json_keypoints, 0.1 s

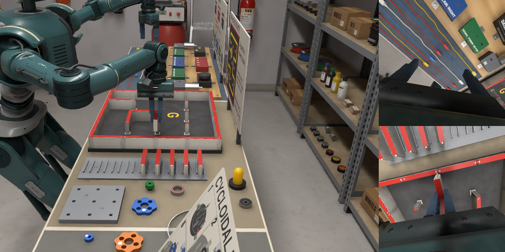R 459 -222 944, 0 -8 -100, -100 -1 0, 11. L 386 438 1037, 0 0 -100, 57 -82 0, 110. Base. Camera 532 -1289 1448, 3 89 -45, 100 -2 3
{"right": {"points": [458.3, -212.4, 1063.3, 474.1, -222.0, 943.7, 443.1, -222.2, 943.6]}, "left": {"points": [386.6, 437.6, 1157.5, 423.8, 384.7, 1037.3, 349.1, 491.1, 1037.7]}, "base": [0.0, 0.0, 0.000]}

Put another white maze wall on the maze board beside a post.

{"right": {"points": [457.9, -213.3, 1060.3, 468.2, -222.9, 940.7, 448.2, -223.1, 940.6]}, "left": {"points": [386.6, 437.6, 1157.5, 423.8, 384.6, 1037.3, 349.1, 491.0, 1037.6]}}
